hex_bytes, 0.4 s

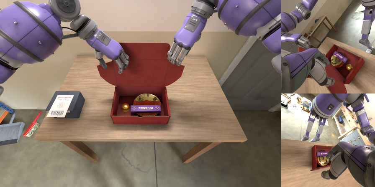R 155 288 397, 0 98 21, -63 16 -76, 46, tips 14 16 124, 21 77 126, 4 77 126, -13 77 122. L -107 320 374, -3 98 19, -96 -8 26, 47, tips 15 -16 125, 21 -77 126, 4 -77 125, -13 -78 122. Base. Head 0 52. Camera 547, 0 79 62, 100 0 0

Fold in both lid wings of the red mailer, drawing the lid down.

80080080080080080087880080080080080080080080080080080080077AA0770D8307A3DC7831800800800800800800800800800800800800800800800800800
